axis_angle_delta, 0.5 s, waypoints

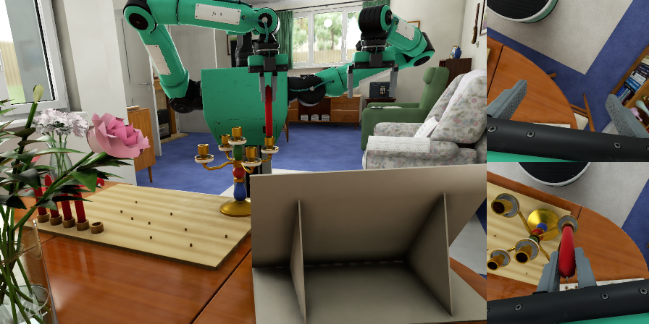R 401 101 347, 0 0 -100, -20 98 0, 20. L 352 406 344, 0 0 -100, 0 100 0, 110. Base. Camera 1427 134 427, -96 -11 -26, -10 99 -5

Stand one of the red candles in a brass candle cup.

right position: 0.0 0.0 -1.3; rotation: -0.26 0.72 -0.64 0.1; gripper: 0.9
left position: 0.0 0.0 0.0
base: 0.0 0.0 0.0
